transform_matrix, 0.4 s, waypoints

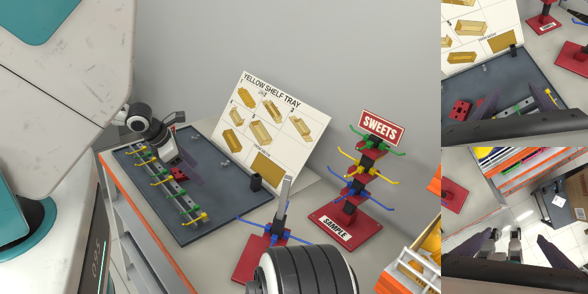R 334 -134 276, 0 0 -100, -17 -98 0, 128. L 323 517 112, 57 7 -82, 13 -99 0, 78. Base. Camera 239 -263 763, 16 80 -58, 99 -17 4
right matrix: 0.985 -0.174 0.002 0.334 -0.175 -0.985 0.002 -0.134 0.002 -0.002 -1.000 0.276; gripper: 0.128
left matrix: 0.809 0.128 0.573 0.323 0.106 -0.992 0.071 0.517 0.578 0.003 -0.816 0.112; gripper: 0.078
base: 0.000 0.000 0.000

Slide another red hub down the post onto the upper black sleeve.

right matrix: 0.985 -0.174 0.001 0.334 -0.174 -0.985 0.001 -0.133 0.001 -0.002 -1.000 0.276
left matrix: 0.785 0.288 0.549 0.276 0.234 -0.957 0.169 0.628 0.574 -0.005 -0.819 0.061
